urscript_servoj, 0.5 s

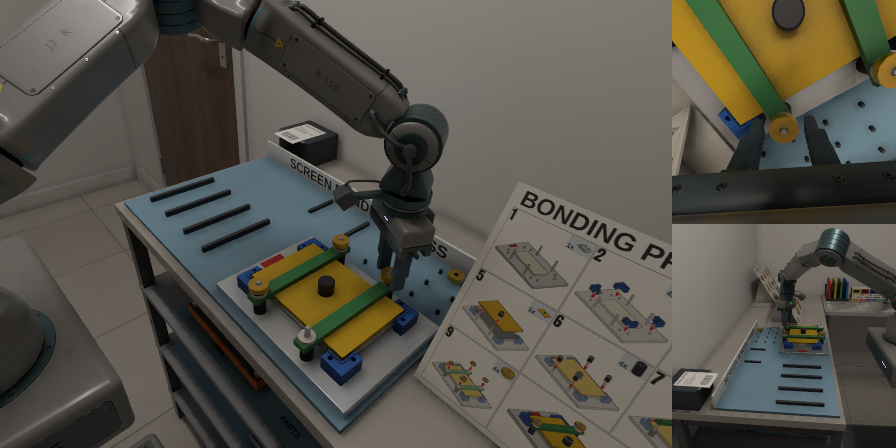R joints -18 58 -64 100 59 63 142, 544 -207 902, 0 0 -100, 47 88 0, 40. Torso joints 529. Base. Camera 121 -455 1323, 62 54 -58, 69 -72 7
servoj([-0.3225, 1.0074, -1.1164, 1.7432, 1.0262, 1.0931, 2.4822])
rq_move(162)
set_torso([0.529])
set_base([0.000, 0.000, 0.0000])

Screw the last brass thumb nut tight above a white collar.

servoj([-0.3201, 0.9719, -1.1238, 1.7158, 0.9758, 1.1186, 2.4183])
set_base([0.000, 0.000, -0.0003])
